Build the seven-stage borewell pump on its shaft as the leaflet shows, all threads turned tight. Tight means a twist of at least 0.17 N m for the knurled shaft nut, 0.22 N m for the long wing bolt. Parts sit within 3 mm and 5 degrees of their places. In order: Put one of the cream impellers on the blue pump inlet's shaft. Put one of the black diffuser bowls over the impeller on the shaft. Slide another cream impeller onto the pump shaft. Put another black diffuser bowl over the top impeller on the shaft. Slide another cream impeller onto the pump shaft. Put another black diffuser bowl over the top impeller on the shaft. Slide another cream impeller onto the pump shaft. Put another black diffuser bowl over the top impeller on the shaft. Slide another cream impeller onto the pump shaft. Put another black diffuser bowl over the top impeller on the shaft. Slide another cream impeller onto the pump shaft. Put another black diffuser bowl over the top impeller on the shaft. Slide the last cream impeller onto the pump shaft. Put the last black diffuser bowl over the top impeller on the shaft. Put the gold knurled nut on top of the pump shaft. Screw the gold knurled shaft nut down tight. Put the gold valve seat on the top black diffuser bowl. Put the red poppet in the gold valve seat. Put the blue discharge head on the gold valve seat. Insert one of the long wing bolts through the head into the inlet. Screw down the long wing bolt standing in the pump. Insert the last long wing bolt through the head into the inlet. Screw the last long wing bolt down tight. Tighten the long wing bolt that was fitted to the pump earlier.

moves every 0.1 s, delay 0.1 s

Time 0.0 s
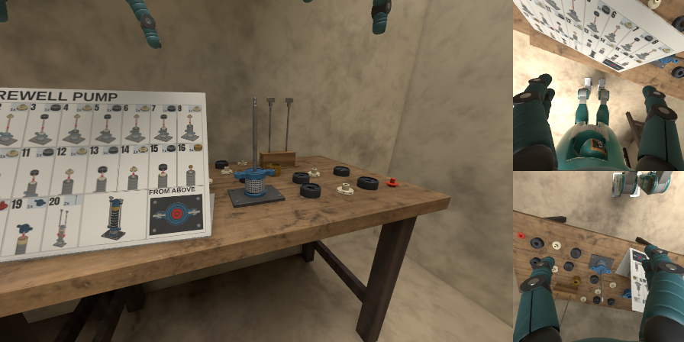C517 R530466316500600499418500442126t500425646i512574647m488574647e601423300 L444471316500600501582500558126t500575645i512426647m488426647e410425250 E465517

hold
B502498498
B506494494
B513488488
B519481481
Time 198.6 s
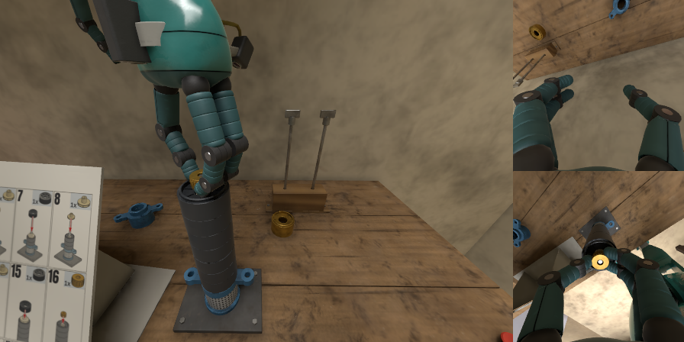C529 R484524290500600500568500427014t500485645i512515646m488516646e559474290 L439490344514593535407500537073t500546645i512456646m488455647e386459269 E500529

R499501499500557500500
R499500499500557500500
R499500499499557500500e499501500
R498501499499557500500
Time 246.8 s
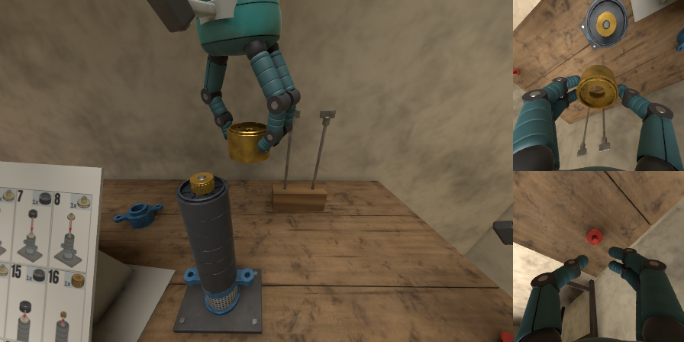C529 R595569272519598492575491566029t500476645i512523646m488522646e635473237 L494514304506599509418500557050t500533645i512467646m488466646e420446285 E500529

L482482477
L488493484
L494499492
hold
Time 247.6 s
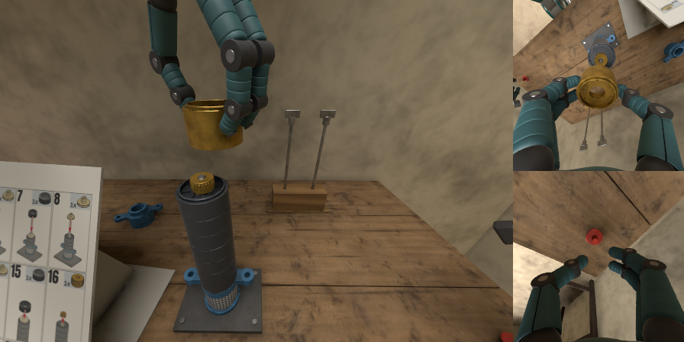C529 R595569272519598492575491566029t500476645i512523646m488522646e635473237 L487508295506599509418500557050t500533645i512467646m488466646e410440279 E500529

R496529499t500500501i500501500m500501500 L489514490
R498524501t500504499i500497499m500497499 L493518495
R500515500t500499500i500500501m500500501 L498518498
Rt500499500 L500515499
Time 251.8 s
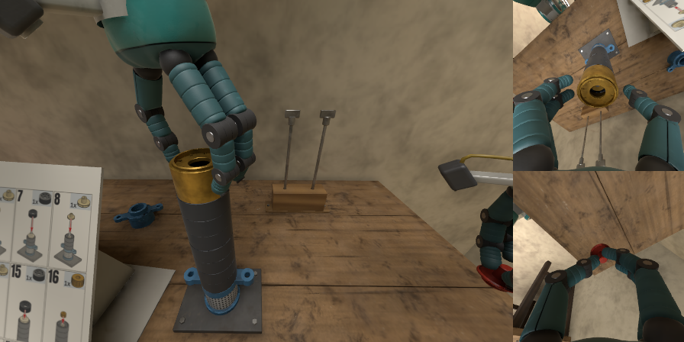C529 R565543278520598500545491589011t500494644i512513645m488533646e623473259 L483518291506599509418500557072t500546645i512456646m488456646e406444279 E500529

R458468508500487500500e469494535 L498480501
R457469508500487501500 L493478506501499499500
R457469509500486501500 L486476512503497498500
R456471508499486500500e460478531 L475483519504495498500
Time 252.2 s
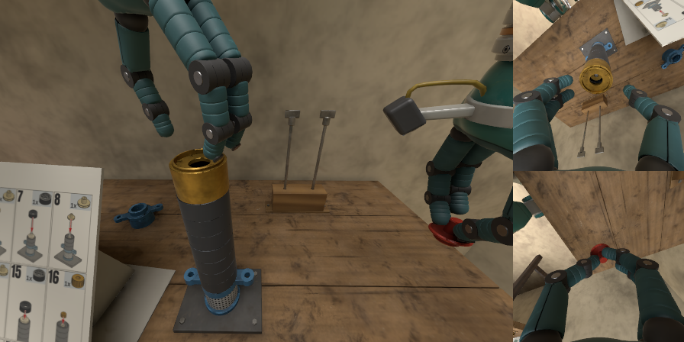C529 R549531281520598504528491596011t500494643i512513645m488533646e612470271 L481510292507599509417500556073t500546645i512456646m488456646e404441277 E500529

R455472508500486500500e457466528 L465490527506495497500
R454473509500486500500e457468522 L460496530507494496500
R453474509500486500500e456477518 L460498530507494496500
R453476509500486501500e456482515 L461501531507494497500
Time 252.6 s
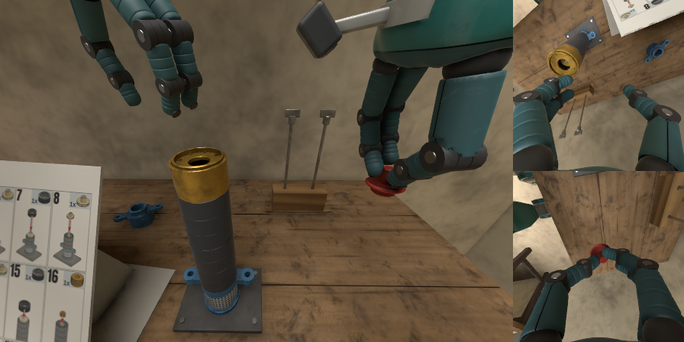C529 R527516285519598508503491600011t500494643i512513645m488533646e588456284 L465504304511597520413500549073t500546645i512456646m488456646e388441265 E500529

R453478510500486501500e456477511 L461504531507494497500
R452479510500486501500e456477507 L461503530507494497500
R451479510500486501500 L462501529507494497500
R452481510500486500500 L469502524505495497500
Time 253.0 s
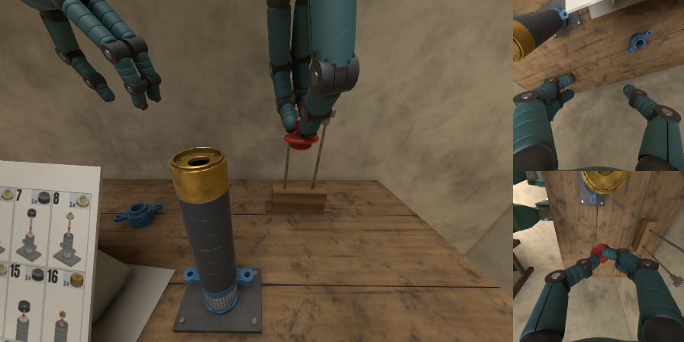C529 R508508289517598512485491598011t500494643i512513645m488533646e573449288 L450505316513595529409500541073t500546645i512456646m488456646e380443258 E500529

R454484509501487500500 L477502518503497498500
R464492507501490501500 L488501510
R475500505500493501500 L497500503
R488502503
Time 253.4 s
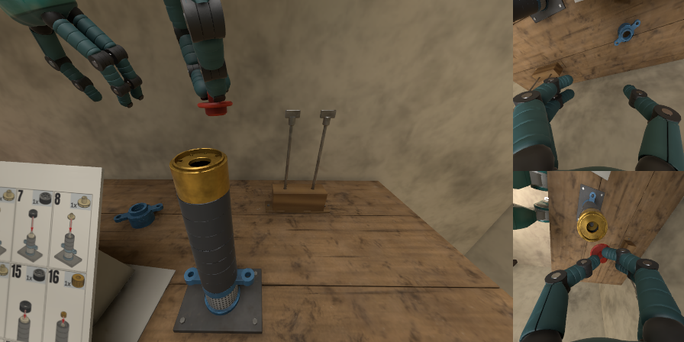C529 R487502293514598515465491593011t500494643i512513645m488533646e553446288 L439506324514593534407501537073t500546645i512456646m488456646e377445254 E500529

hold
R500501500
hold
hold
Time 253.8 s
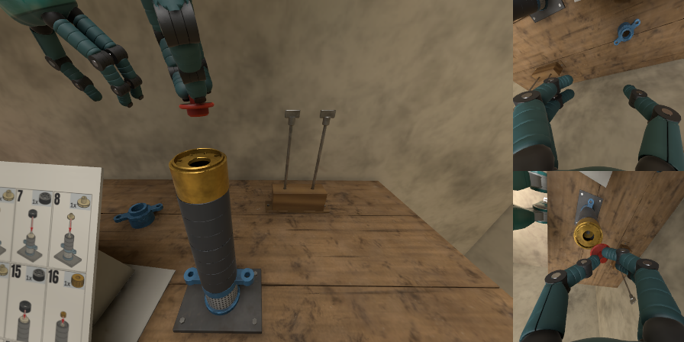C529 R485502294514598515464491593011t500494643i512513645m488533646e552447288 L439505324514593535407500537073t500546645i512456646m488456646e377445254 E500529

hold
R501503494500500501500
R502507488
R502512489501500502500
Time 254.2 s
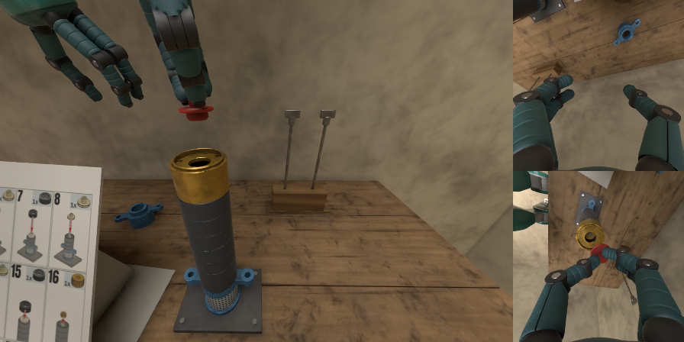C529 R485504291513598515464490593011t500494643i512513645m488533646e553448289 L439505324514593535407500537073t500546645i512456646m488456646e377445254 E500529

R502516494
R501517498500500502500
R500517500
R500516500500500501500
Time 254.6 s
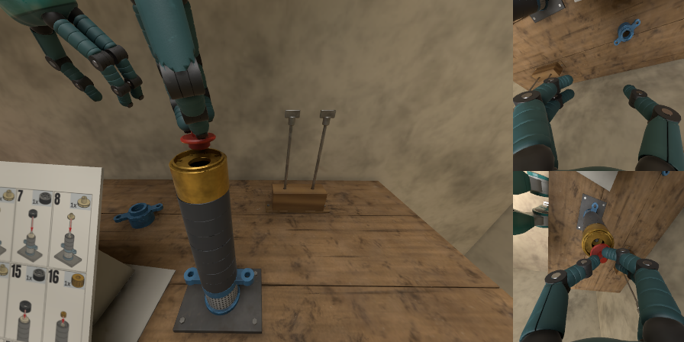C529 R486511290510598516464489593011t500494643i512513645m488533646e555452289 L439505324514593535407500537073t500546645i512456646m488456646e377445254 E500529

R500515499
R500512500
R501512501
R501512502t500505498
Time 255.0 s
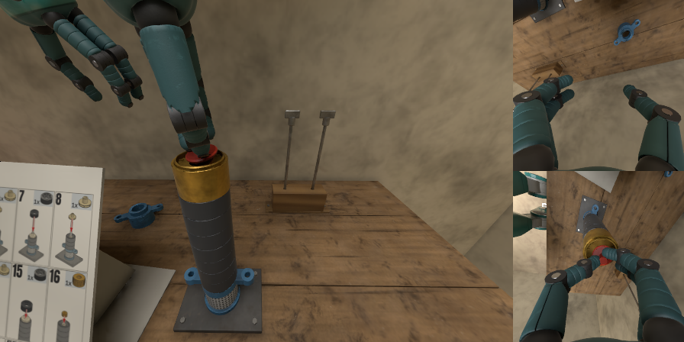C529 R485515289509598516464488592010t500496642i512513644m488533646e555454290 L439506324514593535407500537073t500546645i512456646m488456646e377445254 E500529

Rt500505498
hold
hold
R501499504500501500500
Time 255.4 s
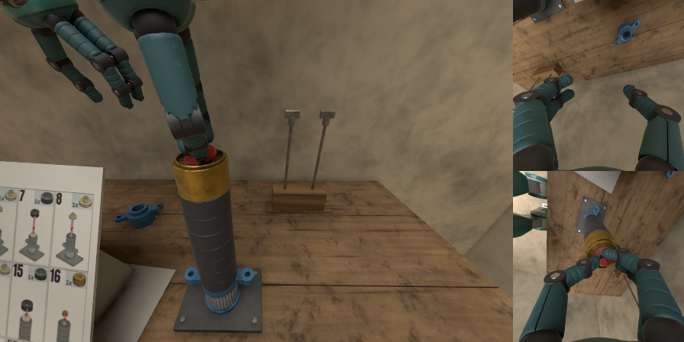C529 R485515289509598516464488592010t500495642i512512643m488533646e555455290 L439506324514593534407500537073t500546645i512456646m488456646e377445254 E500529

R500492503499500500500e500492499
R498491503496500498500
R498494502492500496500
R498497500490500495500
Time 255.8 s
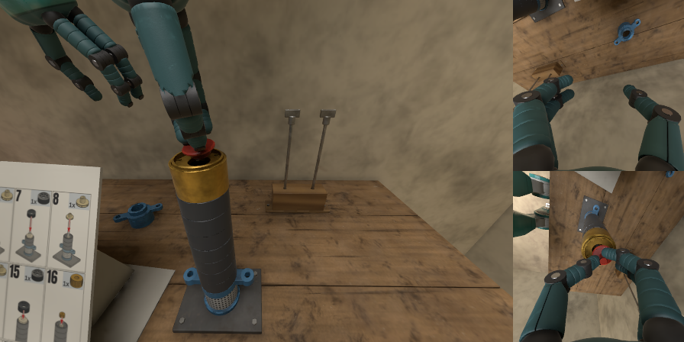C529 R485512289511599512464493593011t500494643i512513644m488533646e554452289 L439505324514593535407500537073t500546645i512456646m488456646e376445254 E500529

R498499501491500496500
R499503501494500497500
R500508500t500506497
R500509500
